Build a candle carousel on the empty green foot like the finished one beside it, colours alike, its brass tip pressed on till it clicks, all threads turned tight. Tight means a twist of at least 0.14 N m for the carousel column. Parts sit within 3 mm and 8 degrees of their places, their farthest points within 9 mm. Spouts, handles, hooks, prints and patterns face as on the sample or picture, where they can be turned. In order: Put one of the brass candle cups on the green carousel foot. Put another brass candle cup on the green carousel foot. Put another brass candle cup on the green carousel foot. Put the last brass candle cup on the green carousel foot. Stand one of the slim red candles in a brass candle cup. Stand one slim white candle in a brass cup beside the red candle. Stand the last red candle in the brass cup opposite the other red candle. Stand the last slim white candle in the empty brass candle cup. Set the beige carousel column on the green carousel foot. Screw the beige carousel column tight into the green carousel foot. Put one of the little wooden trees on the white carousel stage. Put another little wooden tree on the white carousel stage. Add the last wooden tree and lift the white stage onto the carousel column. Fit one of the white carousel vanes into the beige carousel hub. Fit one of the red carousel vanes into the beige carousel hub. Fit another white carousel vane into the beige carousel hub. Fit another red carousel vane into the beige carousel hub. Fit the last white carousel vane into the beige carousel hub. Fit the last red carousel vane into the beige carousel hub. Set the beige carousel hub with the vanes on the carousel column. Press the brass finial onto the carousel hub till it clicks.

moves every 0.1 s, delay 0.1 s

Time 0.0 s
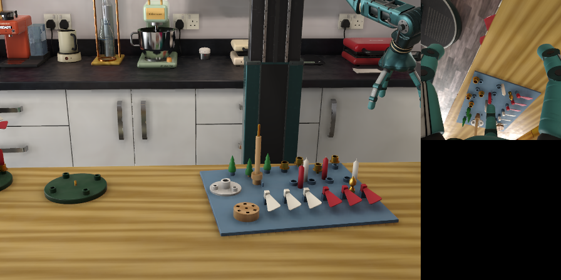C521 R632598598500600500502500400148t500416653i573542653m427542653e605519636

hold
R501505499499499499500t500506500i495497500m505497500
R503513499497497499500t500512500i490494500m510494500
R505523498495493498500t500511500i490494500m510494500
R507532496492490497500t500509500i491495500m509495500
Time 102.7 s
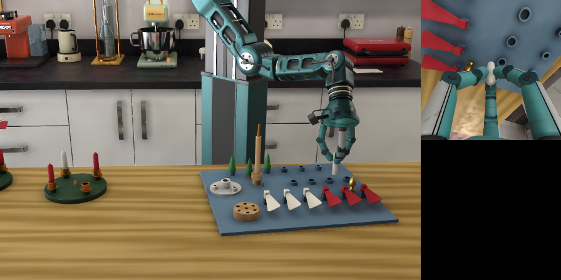C521 R581625556500600499503501600009t500487652i511506652m489506651e533574617

R448493485501507501500
R448493486500507501500t500511495i485491491m513493493
R448494487500507501500t500508496i488493493m510494495
R447494487500507500500
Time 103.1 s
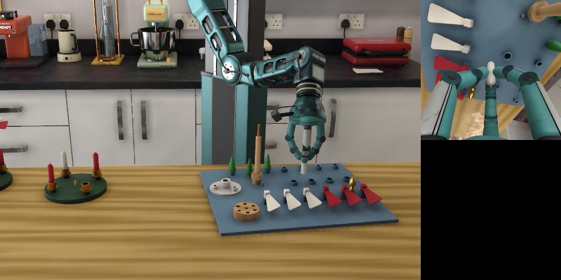C521 R559621549501600500515500599009t500487652i511506652m489506651e521580617

R446495488500508500500t500509495m510494494
R447495489500508501500
R447495490500507501500
R446496491500507500500
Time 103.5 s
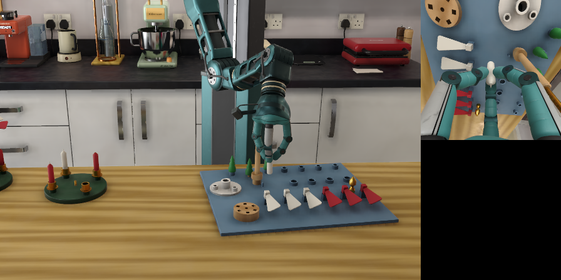C521 R536619544501600500526500597009t500487652i511506652m489507651e511584616

R446497492500508500500
R446496493500508501500
R446496494500507501500
R446497495500507500500
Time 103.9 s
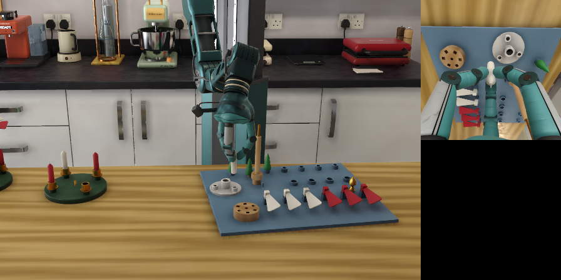C521 R513617541501600500536500593009t500487652i511506652m489507651e501586615

R446497495500508500500
R446497496500508501500
R445498496500507501500
R446498498500507500500
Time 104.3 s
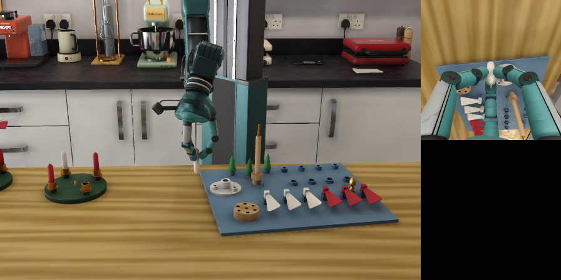C521 R489616539501600500547500588009t500487652i511506652m489507651e492586614

R446498499500508500500
R445498500500508501500
R445499500499508501500
R445500501499507501500
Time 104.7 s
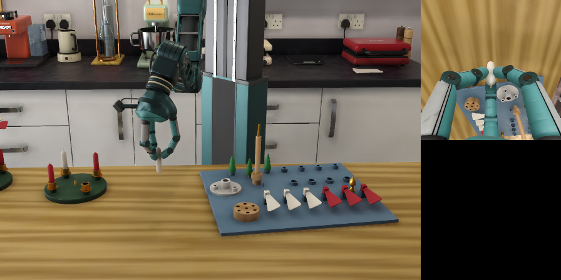C521 R469616538501600500555499583009t500487652i511506652m489507651e483585612

R446500503500507500500
R446501505500508500500
R448502505500508501500
R451504506500507501500
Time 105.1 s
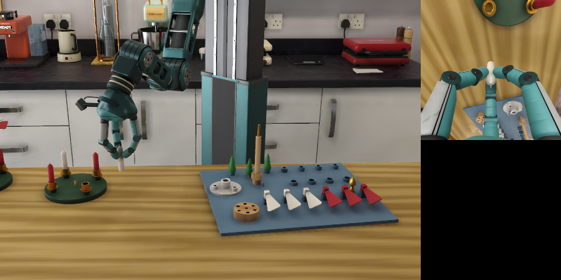C521 R442616540501600500565500576009t500487652i511506652m489507651e473583611

R459504505500506500500t500510495i487491492
R468506505500504500500t500509496i488492493
R479507503499503501500i488492493
R488507503i488492493
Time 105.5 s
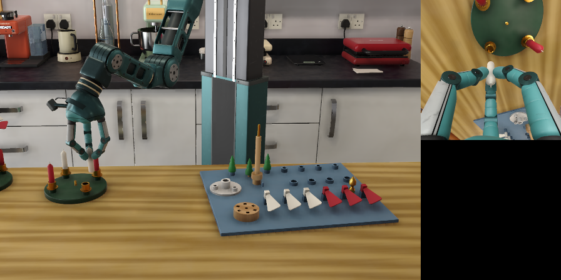C521 R424618542501600500572499570009t500487652i511506652m489507651e464580610

R495505502500501500500t500509495i488492492
Ri488492493
Ri488492493m509494495
R501500500500500501500i488492493
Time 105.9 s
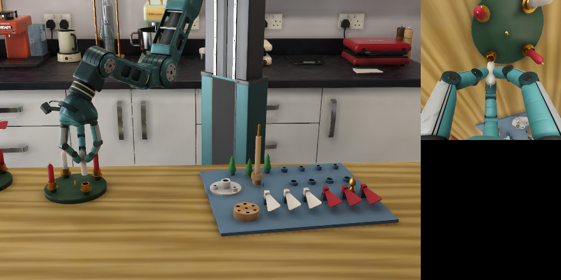C521 R421620543501600499573500568009t500487652i511506652m489507651e463580611

Ri488491493
Ri488491493
R500500500i488491493
R500506500i488491493
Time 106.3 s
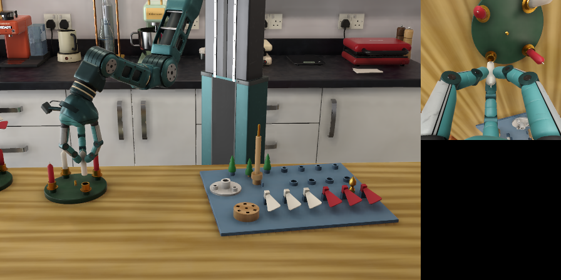C521 R421620543500600499573500568009t500487651i511506652m489507651e464580611

R499513500i488491493
R499515500i488491492
R500512500i488491492
R501509500i488491492
